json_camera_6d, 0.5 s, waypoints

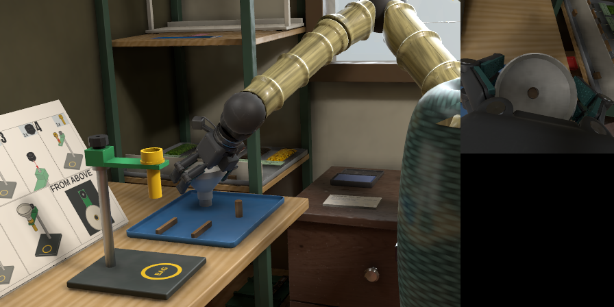R -74 57 1582, -44 61 66, 72 -20 67, 112. Camera 487, -5 -97 -24
{"arm": {"position": [-0.074, 0.057, 1.582], "rotation": [-0.535, -0.770, 0.347, 0.719, -0.199, 0.666], "gripper": 0.112}}

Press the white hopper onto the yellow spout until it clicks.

{"arm": {"position": [-0.073, 0.057, 1.582], "rotation": [-0.534, -0.771, 0.346, 0.719, -0.199, 0.666], "gripper": 0.072}}
